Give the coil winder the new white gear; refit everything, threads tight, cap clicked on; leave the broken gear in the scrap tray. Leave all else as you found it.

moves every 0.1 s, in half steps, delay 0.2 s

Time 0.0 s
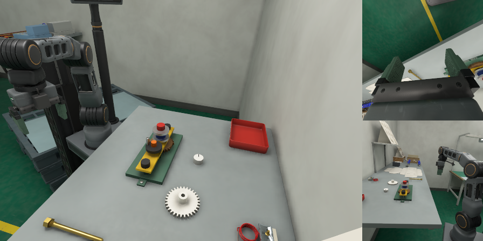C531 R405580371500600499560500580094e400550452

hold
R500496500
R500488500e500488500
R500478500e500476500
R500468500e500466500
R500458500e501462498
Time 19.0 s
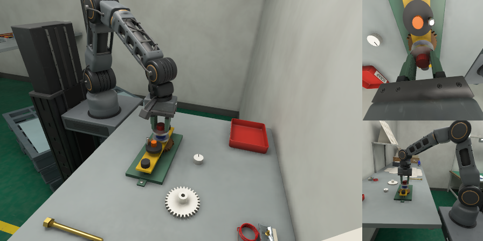C531 R488592390500600500408500539034e434508443

R500500500500608500500
R500500500500610500500
R500500500500610500500
R500500500500610500500
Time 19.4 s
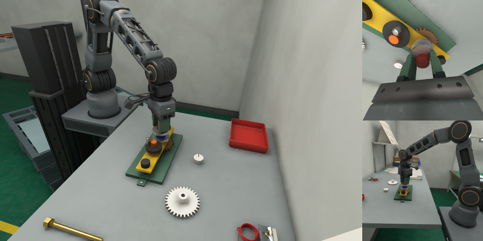C531 R488592390500600500467500594034e434508444

R500500500500610500500
R500500500499610502500
R500500500499608502500
R500500500500608500500
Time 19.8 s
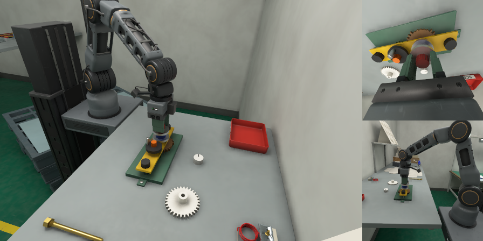C531 R488592390500600500548500588034e434508444

R500500500500610500500
R500500500498610499500
R500500500498608499500
R500500500500608500500
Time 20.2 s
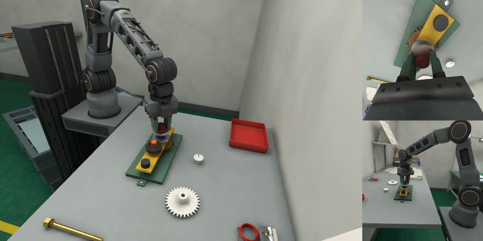C531 R488592390500600500597500523034e434508443

R500500500500610500500
R500500500500610500500
R500500500500610500500
R500500500499610502500
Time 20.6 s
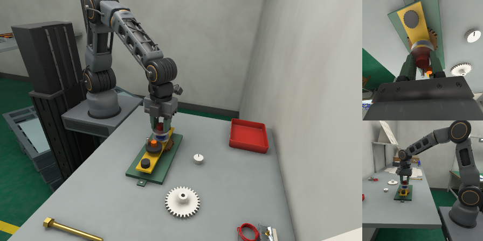C531 R488592390500600500583500444034e434508443

R500500500497610501500
R500500500498608499500
R500500500498610499500
R500500500500610500500
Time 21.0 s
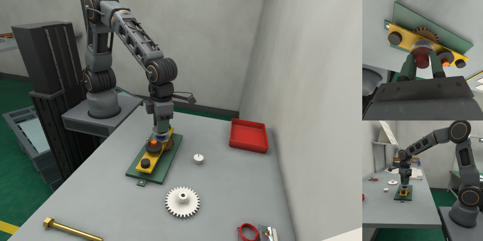C531 R488592390500600500514500401034e434508443

R500500500500584500500
R500500500500540500500
hold
R500500500
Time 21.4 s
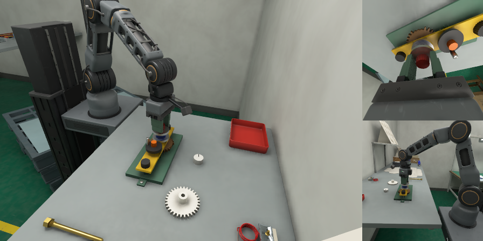C531 R488592390500600500448500415034e434508443

R500500500500498500466
hold
hold
hold
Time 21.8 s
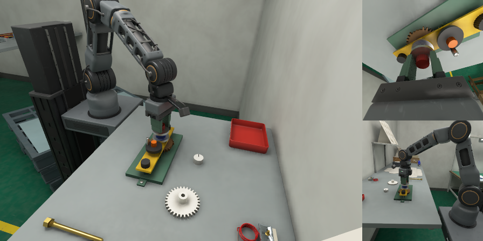C531 R488592390500600500447500415034e434508443

hold
hold
R500500500500476500500
R500500500500432500500
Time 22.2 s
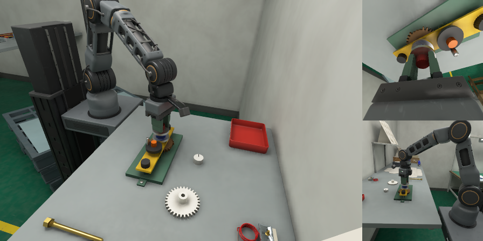C531 R488592390500600500447500415027e434508443

R500500500500400500500
R500500500500392500500
R500500500500390500500
R500500500502390501500
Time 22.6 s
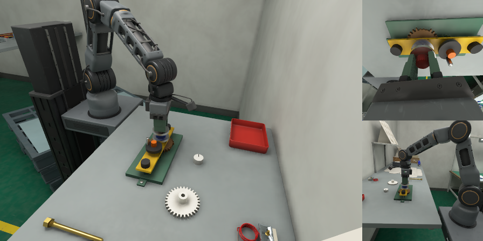C531 R488592390500600500509500400027e434508443

R500500500502390501500
R500500500502390501500
R500498500502390501500
R500498500502390501500
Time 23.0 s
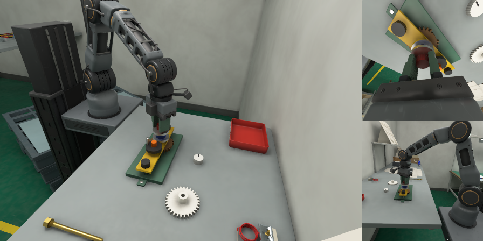C531 R488592390500600500580500440027e434508444

R500498500502392501500
R500498500502392501500
R500498500502390501500
R500498500502390501500
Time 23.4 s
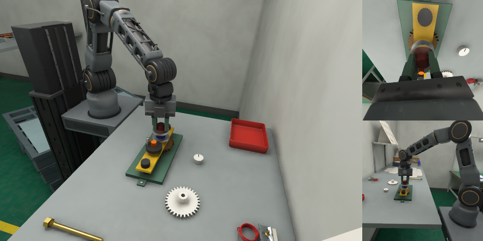C531 R488592390501600500600499509027e433508444

R500498500502390501500
R500498500502392501500
R500498500500392500500
R500498500500390500500
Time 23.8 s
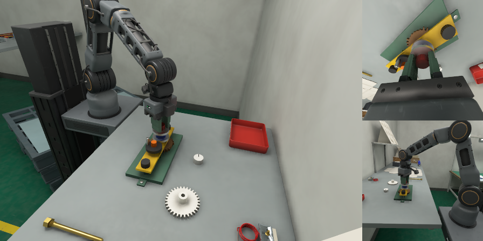C531 R488592390500600500552500585027e434508443

R500498500500390500500
R500498500500390500500
R500498500502390501500
R500498500500390500500
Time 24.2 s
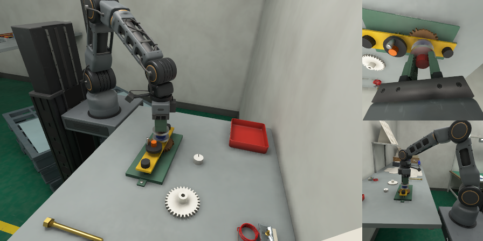C531 R488592390500600500471500596027e434508444

R500496500500390500500
R500496500502392501500
R500496500502390501500
R500496500502390501500
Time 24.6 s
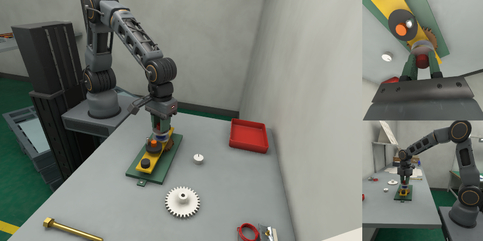C531 R488592390500600500410501544027e433508444

R500496500502392501500
R500496500502390501500
R500496500502414501500
R500496500500460500500
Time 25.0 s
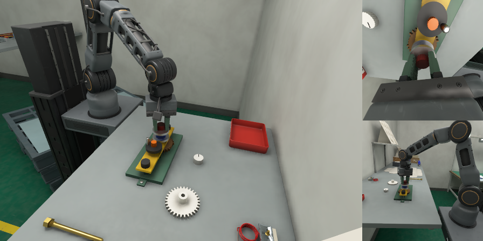C531 R488592390500600500407500463027e434508444

R500496500500490500500
hold
hold
R500496500499500502510
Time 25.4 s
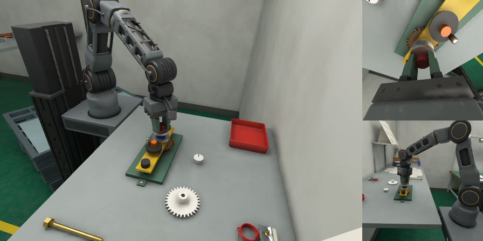C531 R488592390500600500416500446027e434508443

R500496500500500500507
R500496500500500500500
hold
R500502500499526502500
R500502500500570500500
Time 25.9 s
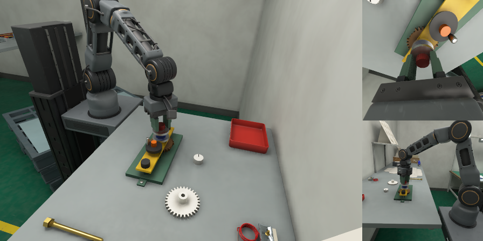C531 R488591389500600500416500446034e433507444

R500500500500600500500
R500500500500608500500
R500502500500608500500
R499502502499610502500
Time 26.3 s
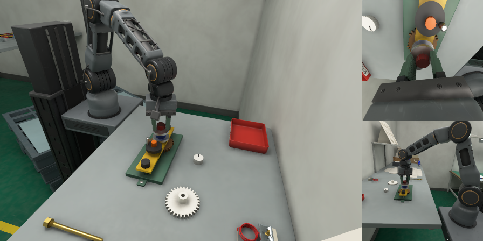C531 R488591389500600500400500509034e434508444

R500500500499610502500
R500500500500610500500
R500500500498608499500
R500500500498608499500
